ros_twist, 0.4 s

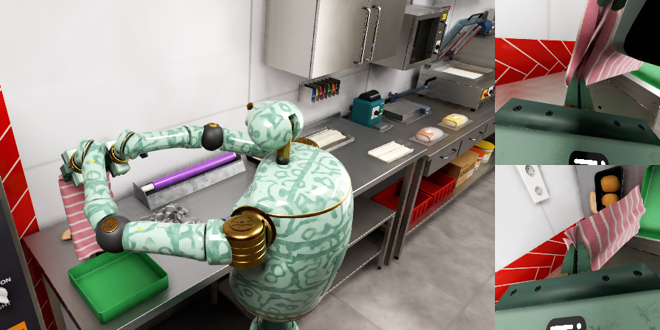R 637 19 415, 74 -15 -66, -61 28 -74, 4. L 690 123 422, 73 -17 -66, -60 28 -75, 2. Base. Camera -266 948 1105, 33 -81 -48, -92 -39 3

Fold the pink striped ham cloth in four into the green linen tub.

right_twist: {linear: {x: 0.001, y: -0.001, z: -0.041}, angular: {x: 0.00, y: 0.00, z: 0.00}}
right_gripper: {position: 0.006}
left_twist: {linear: {x: 0.001, y: 0.001, z: -0.041}, angular: {x: 0.00, y: 0.00, z: 0.00}}
left_gripper: {position: 0.000}
cmd_vel: {linear: {x: 0.000, y: 0.000}, angular: {z: 0.000}}
